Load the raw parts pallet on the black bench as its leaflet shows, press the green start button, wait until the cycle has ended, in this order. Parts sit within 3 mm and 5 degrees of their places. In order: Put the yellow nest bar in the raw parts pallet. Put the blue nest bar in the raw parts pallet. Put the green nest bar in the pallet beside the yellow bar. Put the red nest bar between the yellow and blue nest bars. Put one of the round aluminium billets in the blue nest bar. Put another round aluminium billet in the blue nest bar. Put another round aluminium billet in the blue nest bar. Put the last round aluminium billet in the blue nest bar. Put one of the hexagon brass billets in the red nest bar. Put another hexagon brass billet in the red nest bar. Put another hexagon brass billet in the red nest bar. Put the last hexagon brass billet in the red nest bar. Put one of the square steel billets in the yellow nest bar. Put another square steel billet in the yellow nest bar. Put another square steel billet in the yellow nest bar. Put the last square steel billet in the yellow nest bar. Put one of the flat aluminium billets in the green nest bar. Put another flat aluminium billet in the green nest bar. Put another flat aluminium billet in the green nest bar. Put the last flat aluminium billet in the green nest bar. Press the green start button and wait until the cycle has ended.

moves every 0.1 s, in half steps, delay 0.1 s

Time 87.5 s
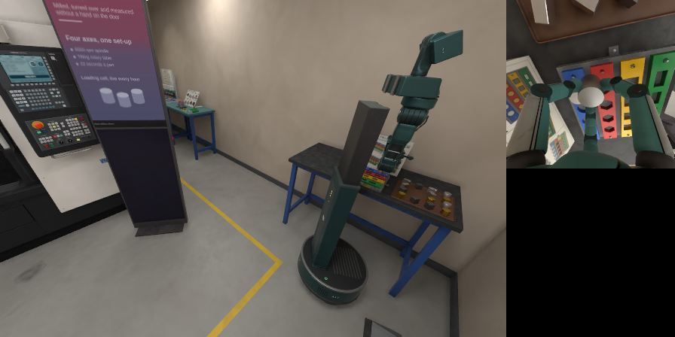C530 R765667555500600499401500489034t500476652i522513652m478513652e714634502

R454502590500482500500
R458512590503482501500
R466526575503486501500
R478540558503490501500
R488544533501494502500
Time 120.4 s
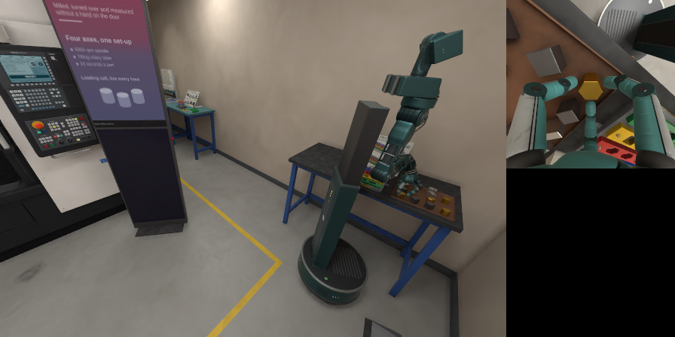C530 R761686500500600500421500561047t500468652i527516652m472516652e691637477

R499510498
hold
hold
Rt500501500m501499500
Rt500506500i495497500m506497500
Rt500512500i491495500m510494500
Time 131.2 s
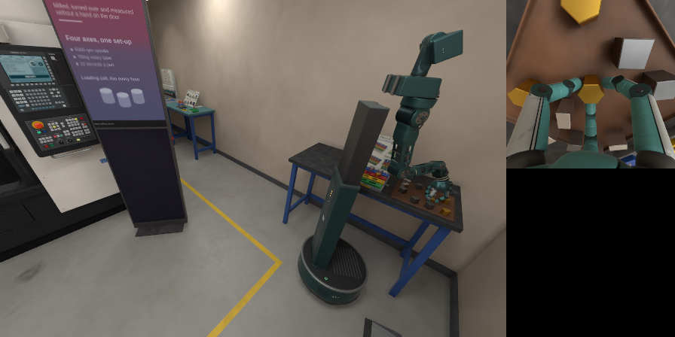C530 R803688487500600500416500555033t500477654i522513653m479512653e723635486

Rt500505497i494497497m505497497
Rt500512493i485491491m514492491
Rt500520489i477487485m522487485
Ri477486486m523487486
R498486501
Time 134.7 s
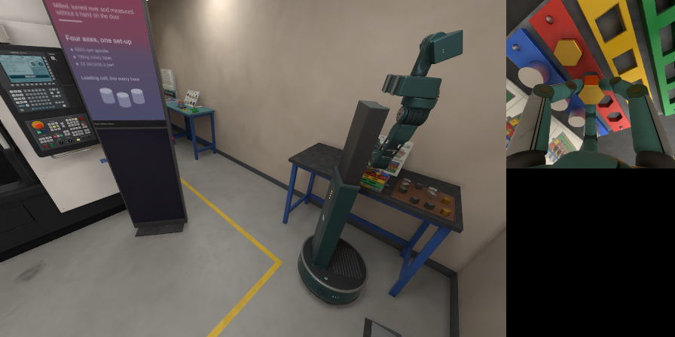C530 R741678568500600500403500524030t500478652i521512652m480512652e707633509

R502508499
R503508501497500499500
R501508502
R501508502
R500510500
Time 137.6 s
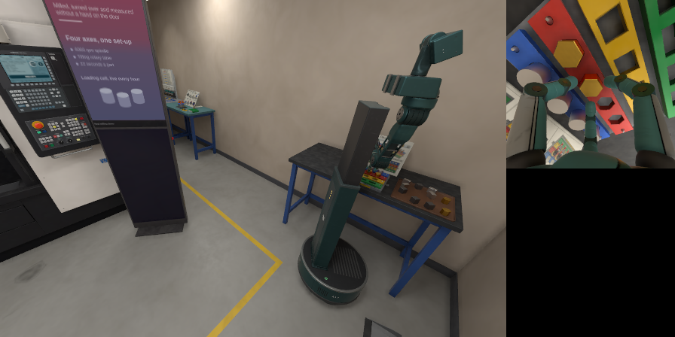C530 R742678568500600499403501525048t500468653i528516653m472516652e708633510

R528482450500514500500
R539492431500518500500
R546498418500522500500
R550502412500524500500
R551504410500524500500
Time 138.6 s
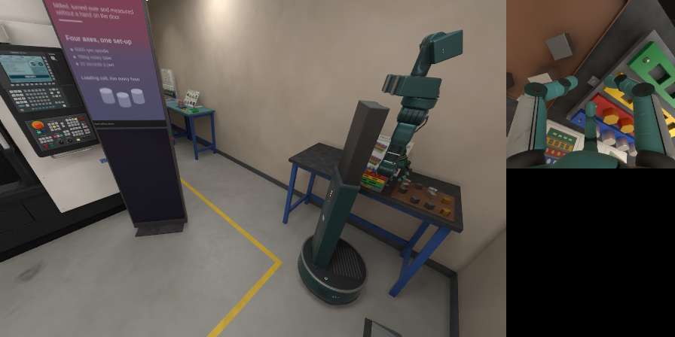C530 R764676527500600500420500560048t500468653i528516653m472516652e708637492

R551504410498524501500
R551504410499526498500
R552504409499526498500
R553504410499524498500
R553504410497524499500
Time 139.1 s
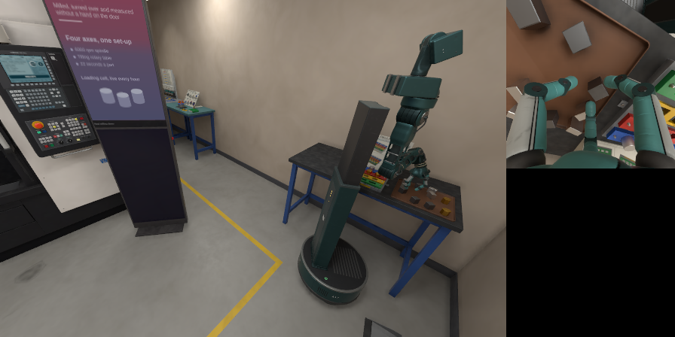C530 R778677503499600501436499577048t500468653i528516653m472516652e709637488

R553504410497526499500
R555504409499526498500
R555504409499524498500
R552504409497524499500
R552504411497524499500
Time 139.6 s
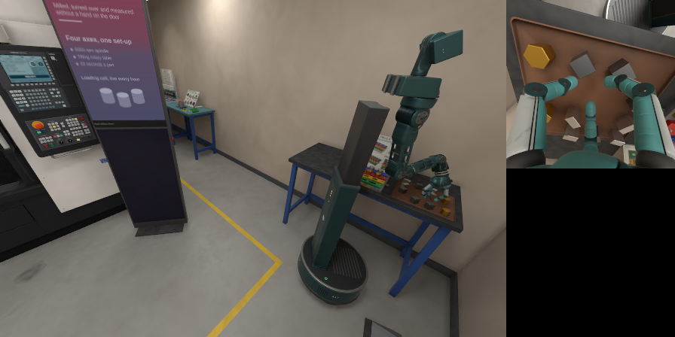C530 R793678476499600501457499590048t500468653i528516653m472516652e721635485

R547504420499522498500
R540504433499518498500
R531506451499514498500
R521506467498510501500
R512504483
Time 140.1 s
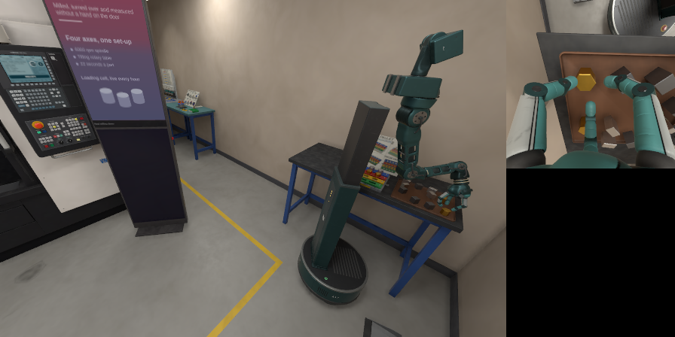C530 R802680461500600501471499596048t500468653i528516653m472516652e731632481

R504500494499502498500
hold
hold
R500502500
R500506500
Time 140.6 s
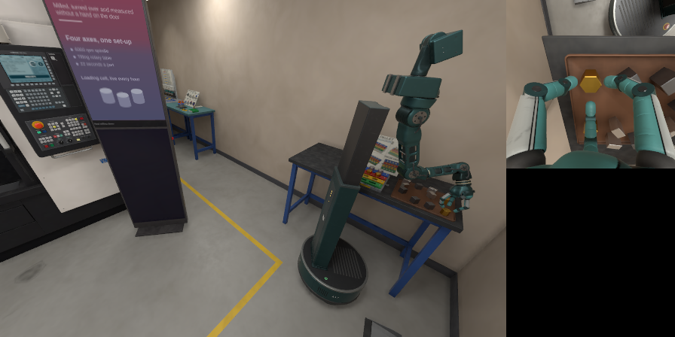C530 R803680459500600500472500596048t500468653i528516653m472516652e732631480

R501510502
R501512502
R501512502
R500510500
R500510500
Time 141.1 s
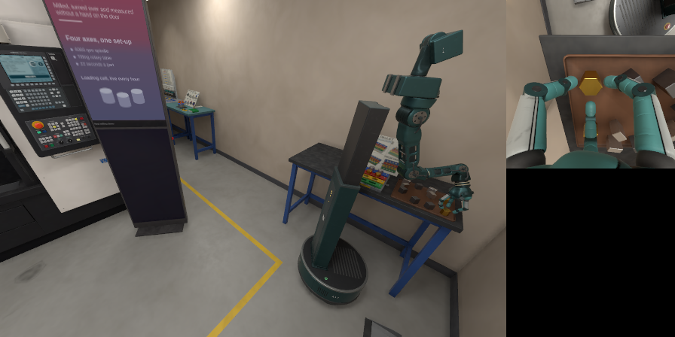C530 R803683459500600500472500596048t500468653i528516653m472516652e732631480

R500512500500498500500
R500512500
R500512500
R500512500
R501512502
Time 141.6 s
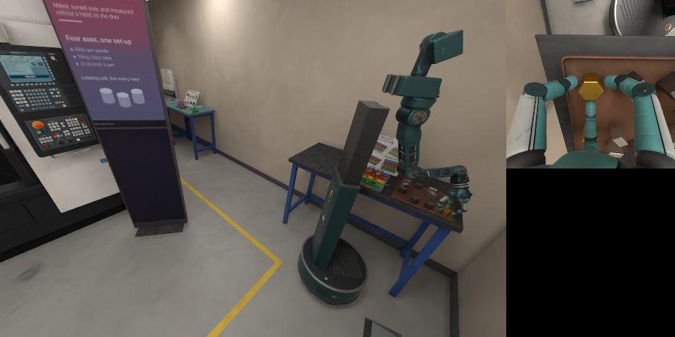C530 R803686459500600500471500596048t500468653i528516653m472516652e732632480

R501510502
R500510500
R500506500
hold
hold
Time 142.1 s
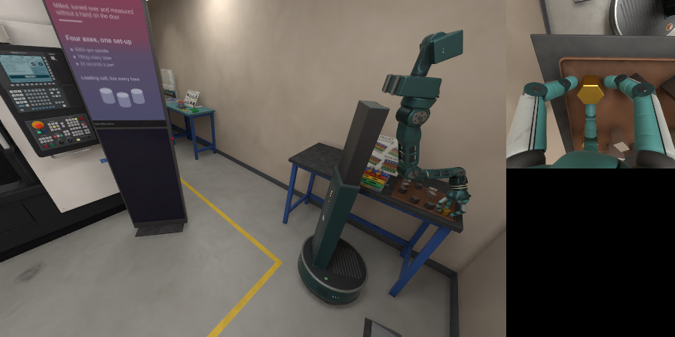C530 R803688459500600500471500596048t500468653i528516653m472516652e732632481

Rt500501500i499499500
Rt500507500i494497500m505497501
Rt500512500i489494500m509495501
Rt500512500i489494500m510494500
Rt500502499i498499499m503498499
Rt500506496i492495495m508496495
Rt500513493i484491490m516491491
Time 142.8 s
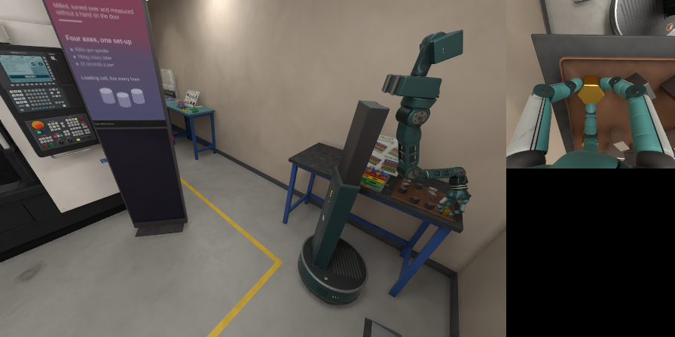C530 R803688459500600500471500596033t500476653i522512653m478512653e732632481

hold
hold
R500482500i485491493
R499462503498498501500
R493442513498494501500
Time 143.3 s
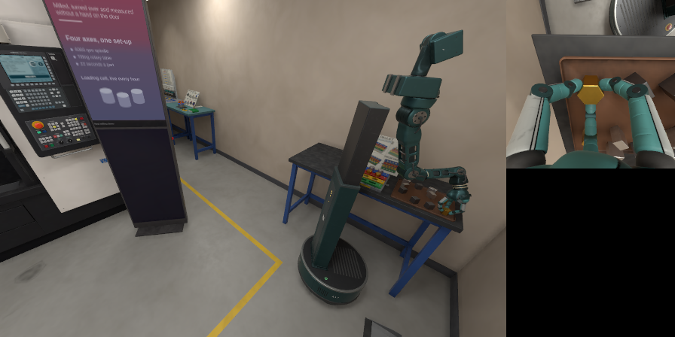C530 R803686459500600500471500596031t500477652i520512652m479512652e732632481

R483428529500488500500t500514494i483490491m516490491
R467432550500480500500t500516493i481489490m519489490
R454446573500470500500t500518492i479487488m521488488
R443466587501466502500
R442480594501464502500
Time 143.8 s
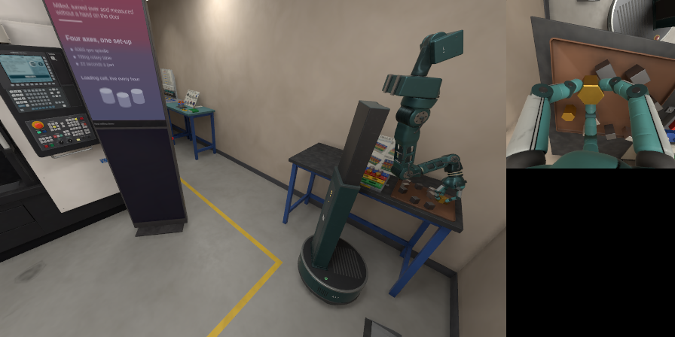C530 R794670474500600499452501588030t500477652i520512652m480512651e723635485

R440490595501464502500i478487488
R440496595501466502500
R440498595503468501500
R442496594503468501500
R440496595503470501500
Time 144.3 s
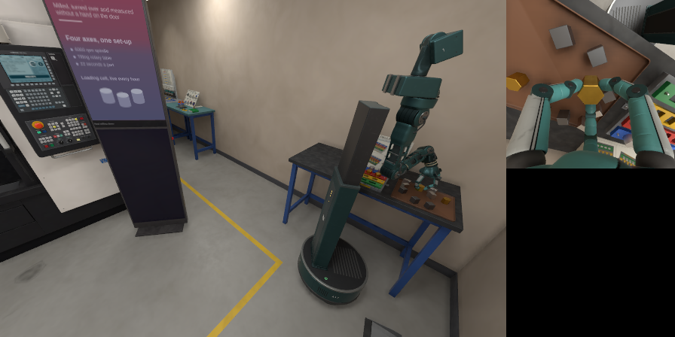C530 R780669497500600499429500571030t500477652i520512652m480512651e712637487

R440496595501472502500
R441496597501472502500
R441496597503474501500
R440496595503476501500
R440496595501476502500
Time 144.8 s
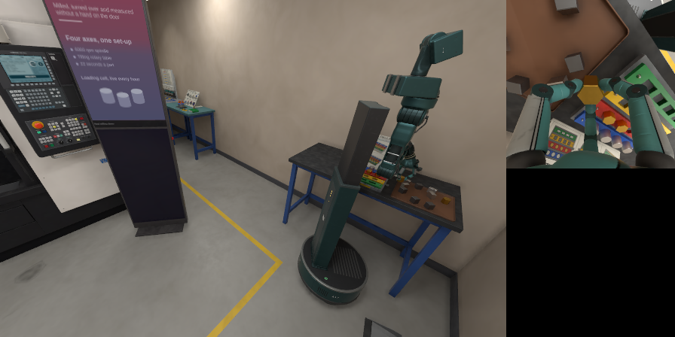C530 R764668522500600499414500551030t500477652i520512652m480512651e707637488

R441496597501478502500
R441496597503480501500
R441496597503482501500
R441494597501484502500
R441494597501486502500
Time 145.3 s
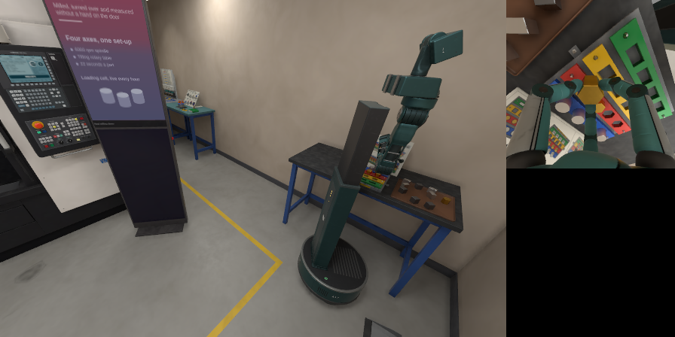C530 R749667547500600499406500534030t500477652i520512652m480512651e707636497

R439496598501488502500
R440502595501490502500
R442510594502492499500
R450526579502494499500i479486488
R463540559i479486488
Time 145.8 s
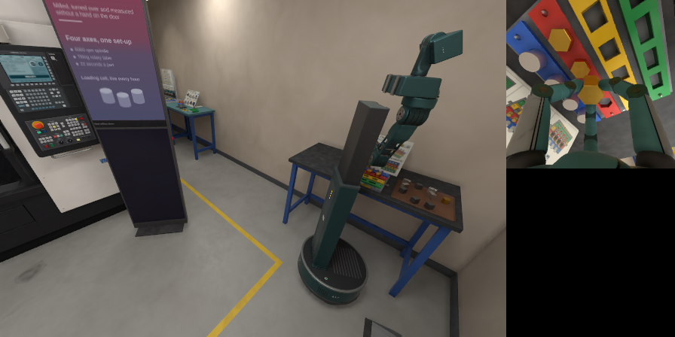C530 R734669572500600499403501524030t500477652i520512652m480512651e706632514

R477544534i479486488
R489540514i479486488
R499526503i479486488
Ri479486488
Ri479486488
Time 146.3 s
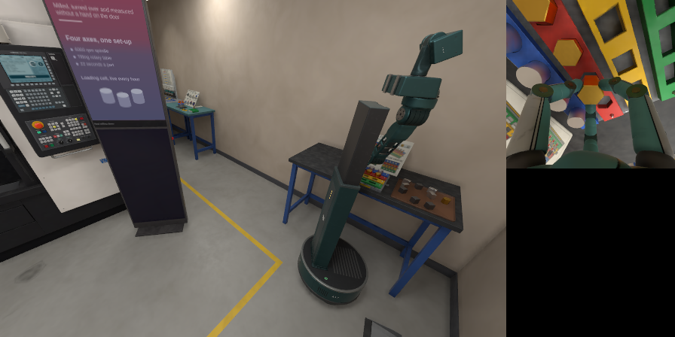C530 R729678579500600499403500524030t500477652i520512652m480512651e704630518

Ri479486488m520487489
Ri479486488m520487489
R500502500500498500500i479486488m520487489
R500506500i479486488m520487489
R500508500i479486488m520487489
R500508500499500498500i479486488m520487489
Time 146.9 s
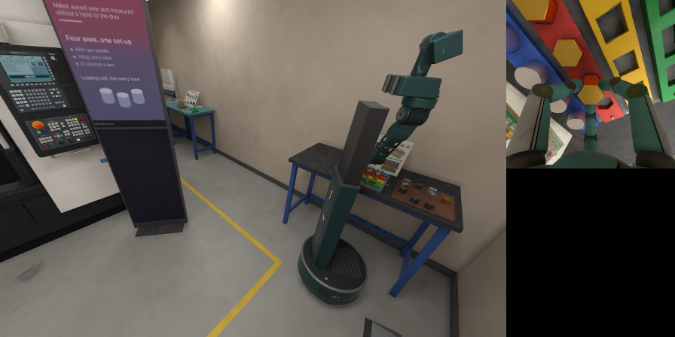C530 R730680579500600500403500523030t500477652i520512652m480512651e705630518

R500510500i479486488m520487489
R500510500i479486488m520487489
R500508500t500518491i479486487m520487489
R499510498i479486487m520487489
R500510500i479486487m520487489
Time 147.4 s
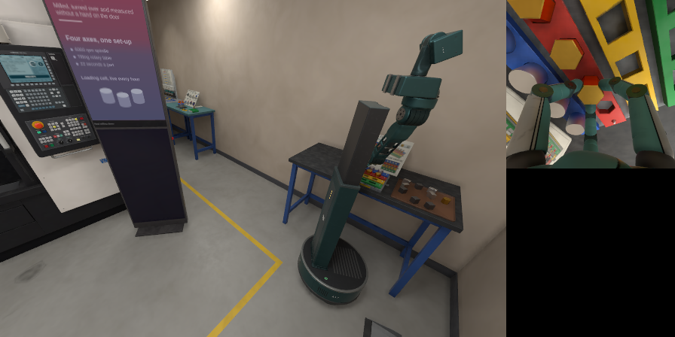C530 R730683579501600499403501523030t500477652i520512651m480512651e704630518

R500508500i479486488m520487489
R500504500i479486488m520487489
Ri479486488m520487489
Ri479486487m520487489
Ri479486487m520487489
R499500498t500514494i484489491m515490492
Rt500505498i494496498m505497498
R500498500t500499500i501500500m499500500
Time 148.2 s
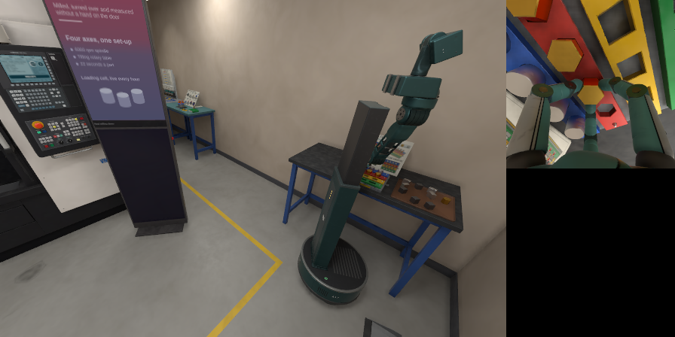C530 R730684579501600499403501523031t500477652i520512652m479512652e704630518

Rt500499500
Rt500498500i501501500m499501500
Rt500498500i502501500m498501500
Rt500494500i505503500m495503500
Ri505503500m495503500
hold
Rt500498500
hold
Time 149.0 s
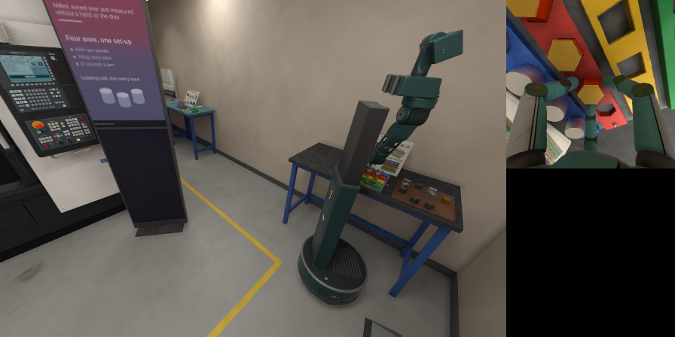C530 R730684579501600499403501523046t500469652i527516652m473516652e704630518

hold
R499494498
R499474498
R502456499
R511456490500502500500
R525468478500506500500
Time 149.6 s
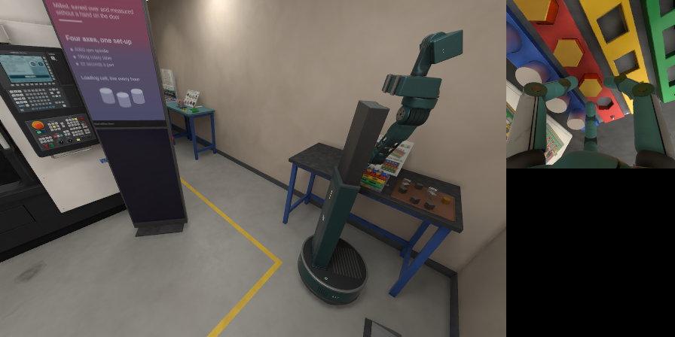C530 R730677578501600500403501523047t500468652i528516652m472516652e705630518

R543482461498510501500
R557492449498514501500
R570498438500516500500
R575500431500518500500
R576502428500520500500
